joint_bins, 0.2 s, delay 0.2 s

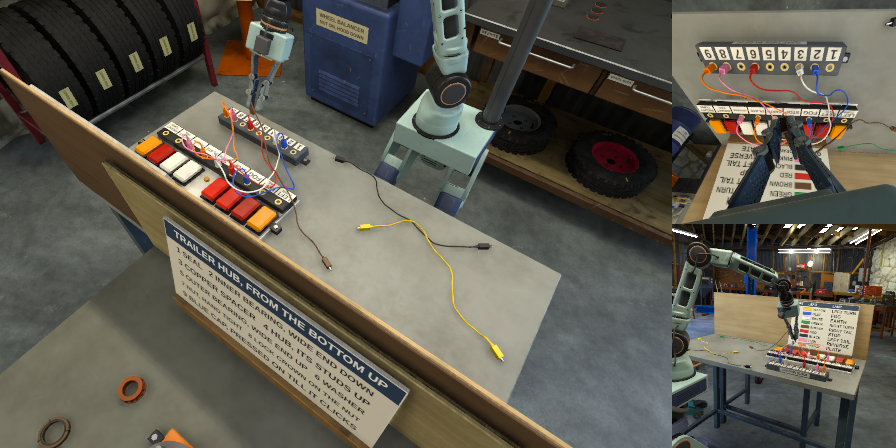R joints 48 11 -5 99 24 53 -79, 425 -374 185, 44 -8 -89, -20 96 -18, 12. Torso joints 249. Base. Camera 1034 275 836, -50 -31 -81, -56 83 3

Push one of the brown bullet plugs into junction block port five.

145 138 127 141 163 122 102 0 128 128 128 128
